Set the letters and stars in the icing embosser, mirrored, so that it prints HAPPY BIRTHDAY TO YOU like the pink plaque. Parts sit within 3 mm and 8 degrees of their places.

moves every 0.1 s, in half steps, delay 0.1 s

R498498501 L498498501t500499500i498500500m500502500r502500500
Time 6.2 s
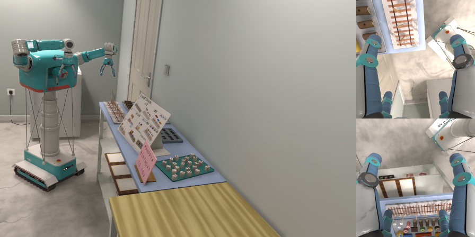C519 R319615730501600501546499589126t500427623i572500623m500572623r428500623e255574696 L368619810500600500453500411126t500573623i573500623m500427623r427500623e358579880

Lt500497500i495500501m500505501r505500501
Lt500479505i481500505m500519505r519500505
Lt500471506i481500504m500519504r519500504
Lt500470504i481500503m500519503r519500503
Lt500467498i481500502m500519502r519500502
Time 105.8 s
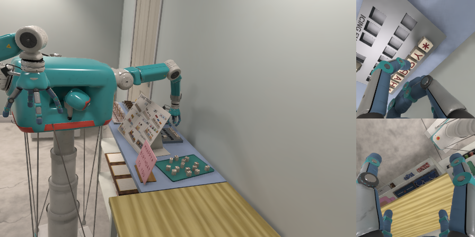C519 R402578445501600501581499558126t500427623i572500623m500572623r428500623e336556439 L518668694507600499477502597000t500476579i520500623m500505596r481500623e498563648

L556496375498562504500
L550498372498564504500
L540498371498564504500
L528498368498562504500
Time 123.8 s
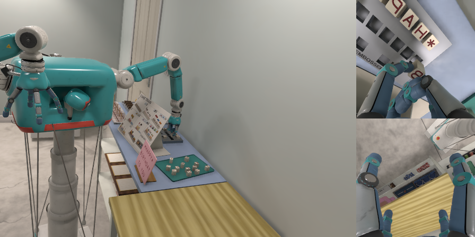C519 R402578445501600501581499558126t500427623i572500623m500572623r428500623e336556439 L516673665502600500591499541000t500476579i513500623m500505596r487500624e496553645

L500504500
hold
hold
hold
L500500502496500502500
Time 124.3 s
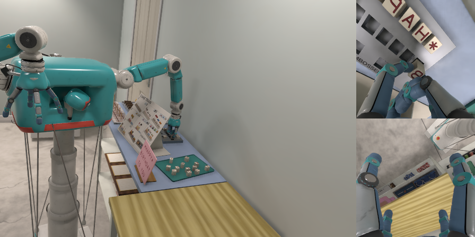C519 R402578445501600501581499558126t500427623i572500623m500572623r428500623e336556439 L516675665502600500591499541000t500476580i513500623m500505596r487500624e497555645

L500504502
L500510500496498500500
L500512498
L500514500500500500500
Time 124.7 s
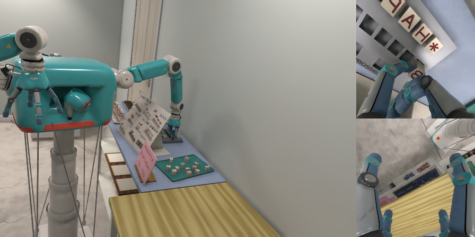C519 R402578445501600501581499558126t500427623i572500623m500572623r428500623e336556439 L516677665501600497591500541000t500476579i513500623m500505596r487500624e498557645

L500516500i498500500r502500499
L500514500i497500501r503500499
L500510500i496500500r505500498
L500502500i494500500r507500498
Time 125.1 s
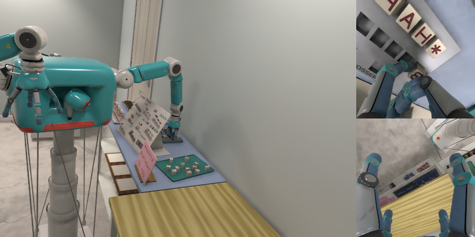C519 R401578445501600501581499558126t500427623i572500623m500572623r428500623e336556439 L516679665501600497591500541000t500476580i514500624m500505596r486500624e499559645

L500500500i493500499r510500497
L500500500i492500497r513500495
hold
hold
L500504498
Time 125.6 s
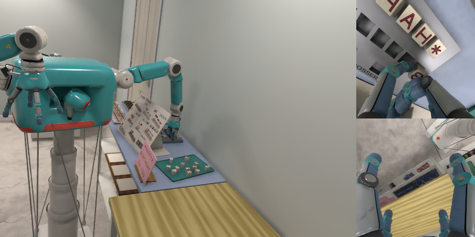C519 R401578445501600501581499558126t500427623i572500623m500572623r428500623e336556439 L516679665501600497591500541000t500476579i513500625m500505596r486500625e499559645

L500510500
L500512498
L500514498i499500499r503500498
L500508498i498500498r504500497
L498500498i497500497r505500496
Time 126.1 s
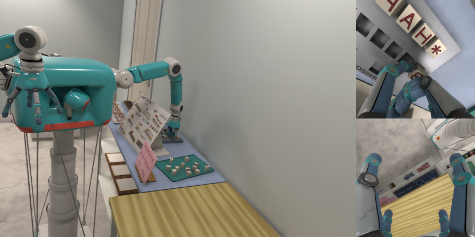C519 R401578445501600501581499558126t500427623i572500623m500572623r428500623e336556439 L516679665502600498591500541000t500476580i513500624m500505596r486500624e499559645

L498498498i495500497r508500495
Li493500497r510500495
Li490500497r511500495
hold
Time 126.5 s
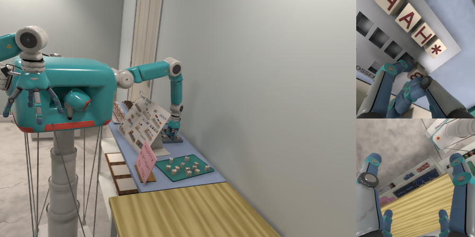C519 R402578445501600501581499558126t500427623i572500623m500572623r428500623e336556439 L516679665501600497591500541000t500476580i514500623m500505596r487500623e499559645

Li506500500r492500500
Li508500499
Lr492500499
Li506500500r494500500
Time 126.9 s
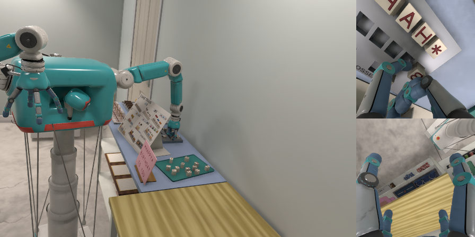C519 R402578445501600501581499558126t500427623i572500623m500572623r428500623e336556439 L516679665501600497591500541000t500476579i518500623m500505596r482500623e499559645

Li501500500r498500500
Lr501500501
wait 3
Li499500501
hold
hold
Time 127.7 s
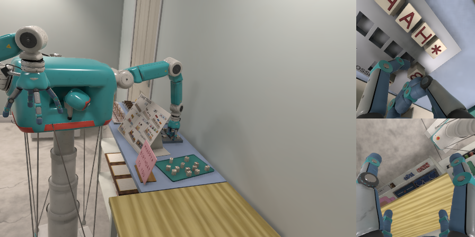C519 R402578445501600501581499558126t500427623i572500623m500572623r428500623e336556439 L516679665501600497591500541000t500476579i520500623m500505596r480500623e499559645

L500480500
L502466498
L505464492494500497500
L507472487488500495500
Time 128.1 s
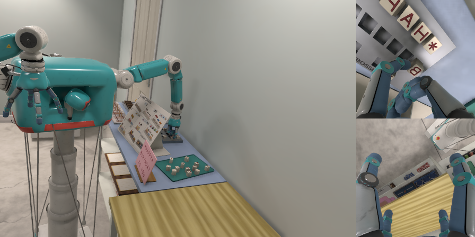C519 R402578445501600501581499558126t500427623i572500623m500572623r428500623e336556439 L517675665501600497591500541000t500476580i520500624m500505596r480500623e498556645

L507484485486500495500
L508496483488500495500
L505504490492500495500
L500512498
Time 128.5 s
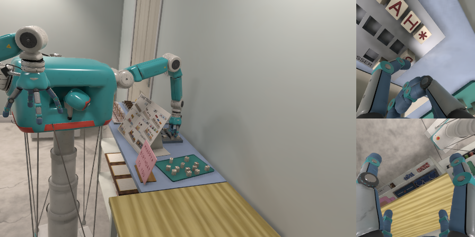C519 R402578445501600501581499558126t500427623i572500623m500572623r428500623e336556439 L518672661506599488591500541000t500476580i520500624m500505596r480500623e496553645

L500516500
L502516502
L500514502i502500500
L500512502i506500502
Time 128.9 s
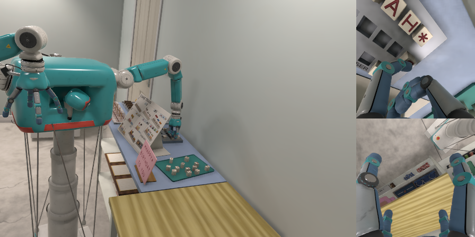C519 R401578445501600501581499558126t500427623i572500623m500572623r428500623e336556439 L519675661506599487591499541000t500476579i516500621m500505596r480500623e498556645

Li511500504
L502502498i514500505
L502490496i516500506
L500480498i517500505
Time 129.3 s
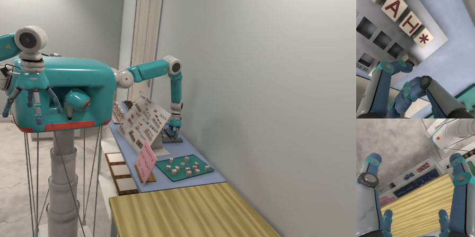C519 R401578445501600501581499558126t500427623i572500623m500572623r428500623e336556439 L519676661506599487591500541000t500476580i517500621m500505596r480500623e498557645

L498476502i515500504
L498478502i505500502
L500486500i494500499
Li489500498
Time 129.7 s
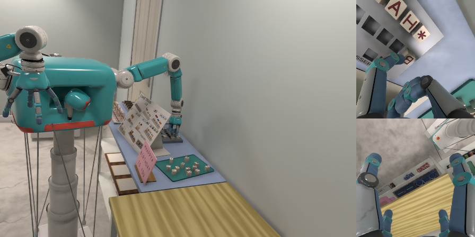C519 R401578445501600501581499558126t500427623i572500623m500572623r428500623e336556439 L518671661506599487591500541000t500476579i532500626m500505596r480500623e496553645

hold
Li494500499
Li497500499
hold
L500502500
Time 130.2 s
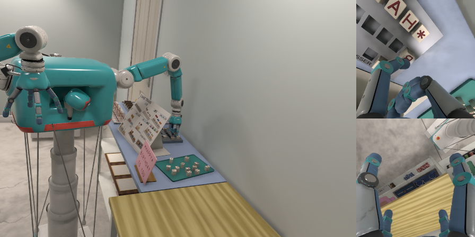C519 R402578445501600501581499558126t500427623i572500623m500572623r428500623e336556439 L519671661506599487591500541000t500476580i521500624m500505596r480500623e496553645

L498504500
L498504500
L498508500
L500514500
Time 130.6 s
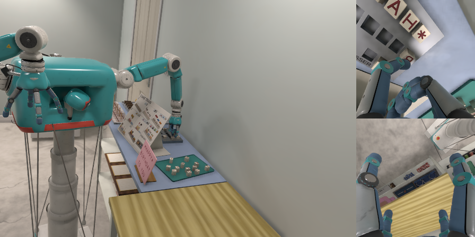C519 R402578445501600501581499558126t500427623i572500623m500572623r428500623e336556439 L518672661506599487591500541000t500476580i520500623m500505596r480500623e496553645

L500518502
L498518504
L495518506
L498518504i506500503
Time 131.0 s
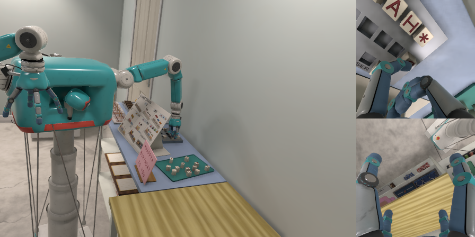C519 R401578445501600501581499558126t500427623i572500623m500572623r428500623e336556439 L518675662506599488591499541000t500476580i517500621m500505596r480500623e498556645

L500512498
L501504494i512500506
L503490492i515500506
L503478492i517500506
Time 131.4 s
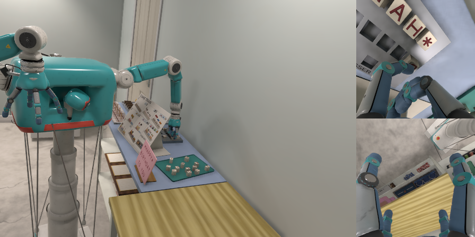C519 R401578445501600501581499558126t500427623i572500623m500572623r428500623e336556439 L518676662506599488591499542000t500476580i513500619m500505596r480500623e498557645

L500474498i517500505
L498476500i505500502
L500484502i495500500
L500494500i490500498
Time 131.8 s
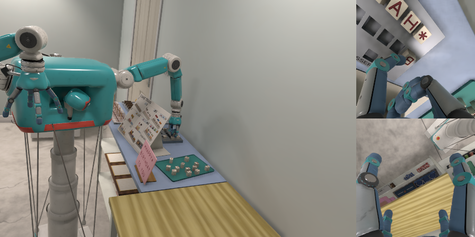C519 R401578445501600501581499558126t500427623i572500623m500572623r428500623e336556439 L518672661506599487591500541000t500476579i531500625m500505596r480500623e496553645

hold
hold
L500482502
L500468498500502500500
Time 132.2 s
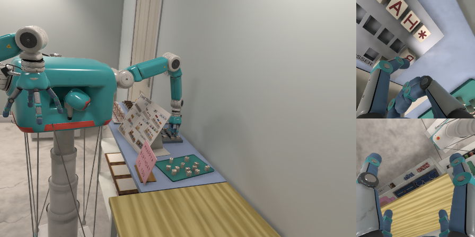C519 R402578445501600501581499558126t500427623i572500623m500572623r428500623e336556439 L518671661506599487591500541000t500476580i521500624m500505596r480500623e496552645

L505462486502506500500i499500500
L513462469502512500500
L524470438502526502500
L535482409504536502500
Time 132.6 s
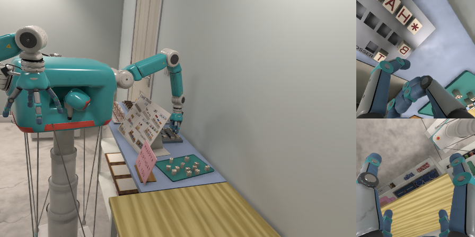C519 R402578445501600501581499558126t500427623i572500623m500572623r428500623e336556439 L520664658505599488593499537000t500476580i520500624m500505596r480500623e493546645

L540490393504542500500
L543494387504546500500
L545498386504546500500
L543500383504546500500
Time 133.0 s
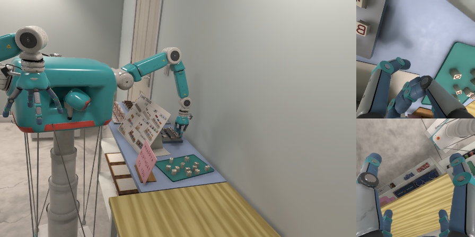C519 R402578445501600501581499558126t500427623i572500623m500572623r428500623e336556439 L528662636500600490600500506000t500476580i520500624m500505596r480500623e496543639

L543498381502546498500
L545496384502546498500
L545496386504546496500
L545496386504546496500
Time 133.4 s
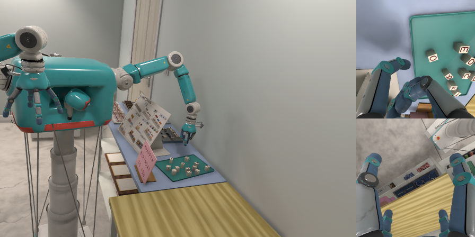C519 R402578445501600501581499558126t500427623i572500623m500572623r428500623e336556439 L537662610497600494596501471000t500476580i520500624m500505596r480500623e500553639

L545500386504546496500
L544506388504546496500
L540514395504542496500
L531524408504538496500
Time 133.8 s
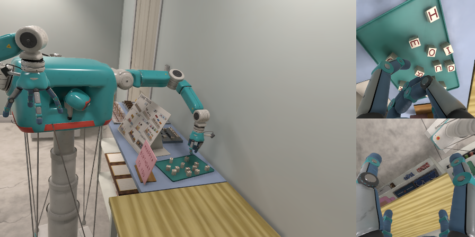C519 R402578445501600501581499558126t500427623i572500623m500572623r428500623e336556439 L547662585498600498580500440000t500476579i520500624m500505596r480500623e506579638

L520532438502526496500
L509538469500514498500
L503534490
L500526500
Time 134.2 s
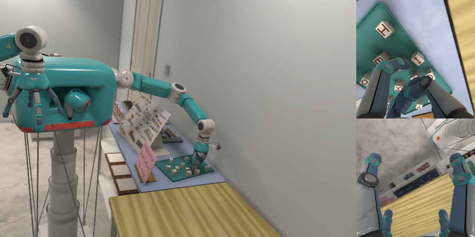C519 R402578445501600501581499558126t500427623i572500623m500572623r428500623e336556439 L552670571500600500566500425000t500476580i520500624m500505596r480500623e510593625

L498514502
hold
hold
hold
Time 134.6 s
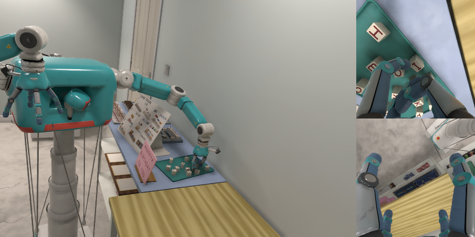C519 R402578445501600501581499558126t500427623i572500623m500572623r428500623e336556439 L552674571500600500566500425000t500476579i520500624m500505596r480500623e510596624

L500508500
L500520498
L500524498
L500520500
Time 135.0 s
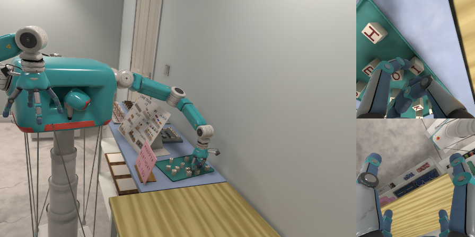C519 R402578445501600501581499558126t500427623i572500623m500572623r428500623e336556439 L552677570500600500566500425000t500476580i520500624m500505596r480500623e510598623

L500512502
hold
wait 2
Li493500500r507500500
hold
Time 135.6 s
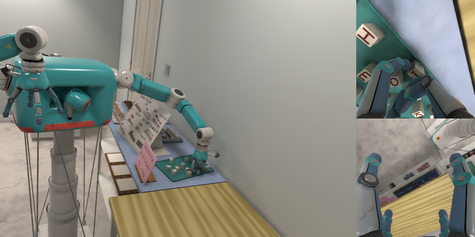C519 R402578445501600501581499558126t500427623i572500623m500572623r428500623e336556439 L552679570500600500566500425000t500476580i520500624m500505596r480500623e510600623

hold
Li495500499r505500500
Li493500497r507500498
Li490500495r510500496
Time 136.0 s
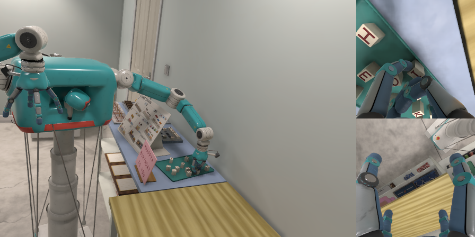C519 R402578445501600501581499558126t500427623i572500623m500572623r428500623e336556439 L552679570500600500566500425000t500476580i516500625m500505596r484500625e510599623

Li488500495r511500495
Li486500493r513500493
Li485500492
hold
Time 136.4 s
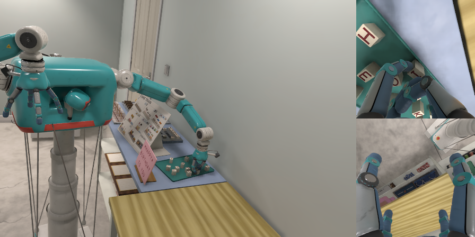C519 R402578445501600501581499558126t500427623i572500623m500572623r428500623e336556439 L552679570500600500566500425000t500476580i515500624m500505596r485500624e510599623

hold
L500476500
L500456500
L498450502
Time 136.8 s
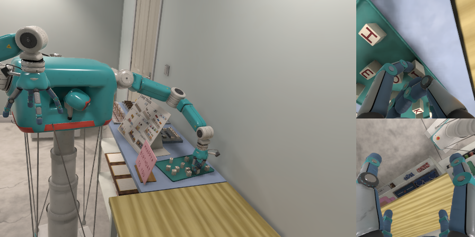C519 R402578445501600501581499558126t500427623i572500623m500572623r428500623e336556439 L553676570500600500566500425000t500476579i514500623m500505596r484500624e510598623

L495452508
L489462529500502500500
L481474556500504500500
L468486587500508500500
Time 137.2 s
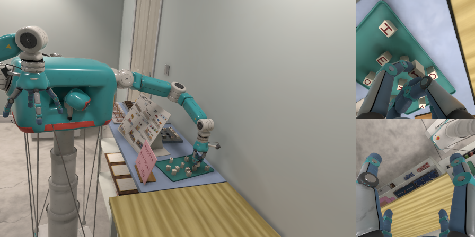C519 R402578445501600501581499558126t500427623i572500623m500572623r428500623e336556439 L551668574500600500565500424000t500476580i514500623m500505596r484500624e510591628

L458492611500510500500
L453496620498510500500
L453498620498510500500
L453498622500512500500
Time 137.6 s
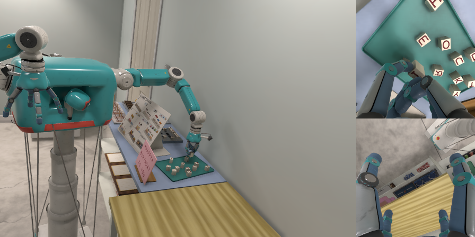C519 R402578445501600501581499558126t500427623i572500623m500572623r428500623e336556439 L542667598501600499560499420000t500476579i514500623m500505596r484500624e504573642

L453498622500512502500
L453498622500510502500
L455498622500510500500
L457498621500512500500
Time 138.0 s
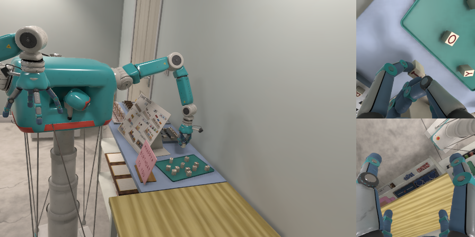C519 R402578445501600501581499558126t500427623i572500623m500572623r428500623e336556439 L531667625500600499553500415000t500476580i514500623m500505596r484500624e500551638

L457498617500512500500
L457498617500510500500
L455500614500510500500
L456506610500512502500
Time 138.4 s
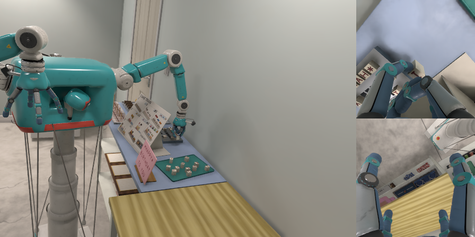C519 R402578445501600501581499558126t500427623i572500623m500572623r428500623e336556439 L522667650500600499547499412000t500476580i514500623m500505596r484500624e497546640

L458510605502512502500
L467516579
L480520546500504500500
L490522521
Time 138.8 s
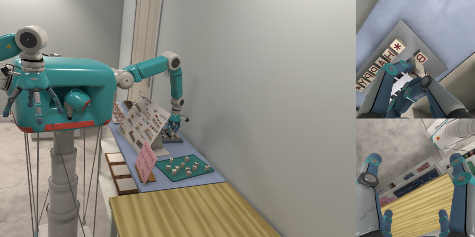C519 R402578445501600501581499558126t500427623i572500623m500572623r428500623e336556439 L515670669500600499541499409000t500476579i514500623m500505596r484500624e496551645

L495526508
L498520502
hold
hold
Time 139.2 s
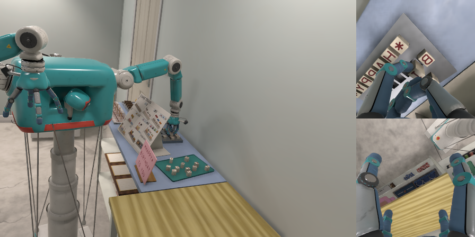C519 R402578445501600501581499558126t500427623i572500623m500572623r428500623e336556439 L514675671500600499541499409000t500476580i514500623m500505596r484500624e498556645

L502500502498500502500
L502502504497500506500
L500504502497500506500
L500504500
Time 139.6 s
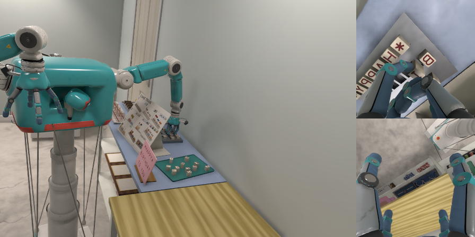C519 R402578445501600501581499558126t500427623i572500623m500572623r428500623e336556439 L514675671497600498541499409000t500476579i514500623m500505596r484500624e498557645

L500506500
L500510500
L500512500
L500514500
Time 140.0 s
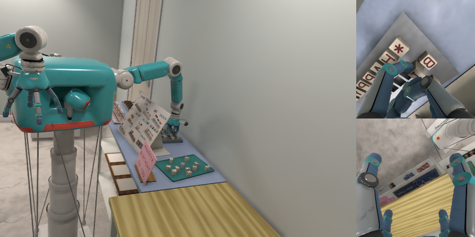C519 R402578445501600501581499558126t500427623i572500623m500572623r428500623e336556439 L514677671497600497541499409000t500476580i514500623m500505596r484500624e499559645

L500516500
L500512500
L498502500
L498498500i500500501r506500498
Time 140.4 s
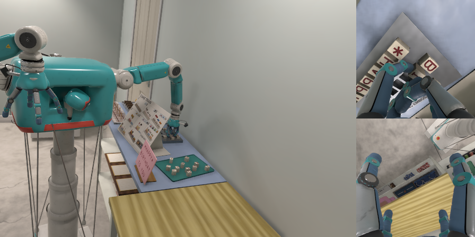C519 R401578445501600501581499558126t500427623i572500623m500572623r428500623e336556439 L515679671497600497540499409000t500476580i513500623m500505596r483500624e499561646

Lr508500498
Li499500501r511500496
Li496500500r513500495
Li494500499r514500494
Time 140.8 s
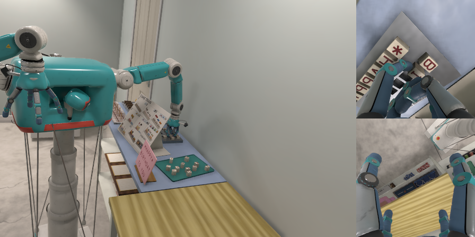C519 R401578445501600501581499558126t500427623i572500623m500572623r428500623e336556439 L514679671497600497540499409000t500476579i516500625m500505596r485500624e499561646

Li498500500r507500497
Li499500499r503500497
Li501500499r499500498
Li502500499r495500499
Li504500498r494500499
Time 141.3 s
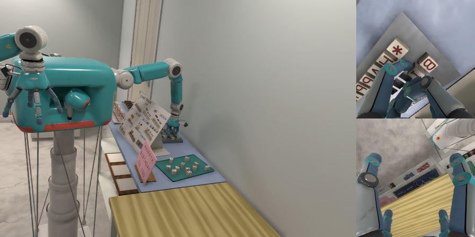C519 R402578445501600501581499558126t500427623i572500623m500572623r428500623e336556439 L514679671497600497540499409000t500476580i516500625m500505596r484500623e499561646

Li506500499r494500500
Li508500501r499500501
Li509500504r502500502
Li505500504r507500501
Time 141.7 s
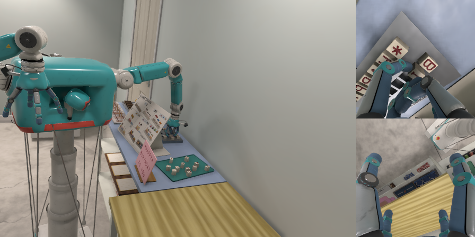C519 R401578445501600501581499558126t500427623i572500623m500572623r428500623e336556439 L514679671497600497540499409000t500476579i516500622m500505596r480500622e499561646

Li502500503r508500501
Lr503500501
Li502500502r499500500
Li503500502r497500498
